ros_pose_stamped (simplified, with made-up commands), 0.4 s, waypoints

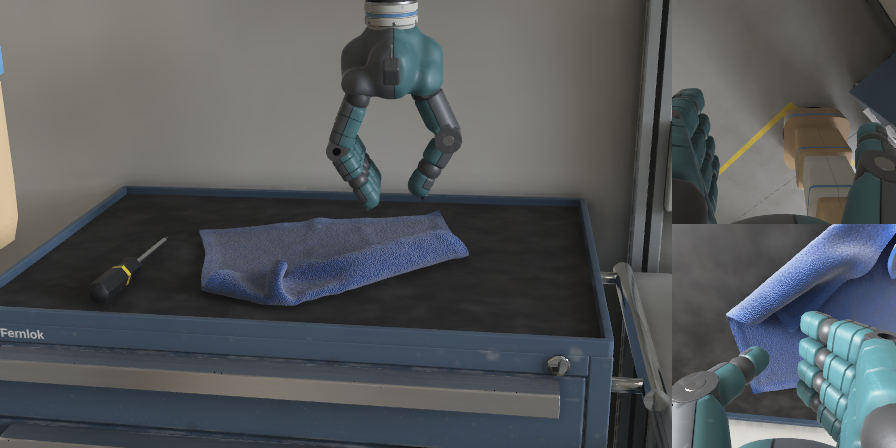R 284 -710 95, 0 -1 -100, 62 78 -1, 32, tips 0 -30 180, 43 28 183, 14 28 183, -14 28 183, -43 28 183. L 652 241 98, 0 0 -100, 0 -100 0, 156, tips 0 97 180, 43 -93 183, 14 -93 183, -14 -93 183, -43 -93 183. Camera -586 -41 407, 79 -53 -32, -56 -82 -3
right_pose: {position: {x: 0.2837, y: -0.7101, z: 0.0949}, orientation: {x: 0.330, y: 0.944, z: -0.006, w: 0.003}}
right_gripper: {position: 0.0321}
right_thumb: {thumb_x: 0.0000, thumb_y: -0.0304, thumb_z: 0.1800}
right_index: {index_x: 0.0427, index_y: 0.0275, index_z: 0.1831}
right_middle: {middle_x: 0.0142, middle_y: 0.0275, middle_z: 0.1831}
right_ring: {ring_x: -0.0142, ring_y: 0.0275, ring_z: 0.1831}
right_little: {little_x: -0.0427, little_y: 0.0275, little_z: 0.1831}
left_pose: {position: {x: 0.6524, y: 0.2411, z: 0.0978}, orientation: {x: -1.000, y: 0.000, z: 0.001, w: 0.001}}
left_gripper: {position: 0.1564}
left_thumb: {thumb_x: 0.0000, thumb_y: 0.0966, thumb_z: 0.1802}
left_index: {index_x: 0.0427, index_y: -0.0934, index_z: 0.1834}
left_middle: {middle_x: 0.0142, middle_y: -0.0934, middle_z: 0.1834}
left_ring: {ring_x: -0.0142, ring_y: -0.0934, ring_z: 0.1834}
left_little: {little_x: -0.0427, little_y: -0.0934, little_z: 0.1834}

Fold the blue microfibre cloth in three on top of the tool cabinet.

right_pose: {position: {x: 0.2830, y: -0.7063, z: 0.0856}, orientation: {x: 0.143, y: 0.989, z: 0.022, w: 0.005}}
right_gripper: {position: 0.0327}
right_thumb: {thumb_x: 0.0000, thumb_y: -0.0308, thumb_z: 0.1797}
right_middle: {middle_x: 0.0142, middle_y: 0.0285, middle_z: 0.1828}
right_ring: {ring_x: -0.0142, ring_y: 0.0282, ring_z: 0.1831}
left_pose: {position: {x: 0.6525, y: 0.2410, z: 0.0978}, orientation: {x: -1.000, y: 0.000, z: 0.001, w: 0.001}}
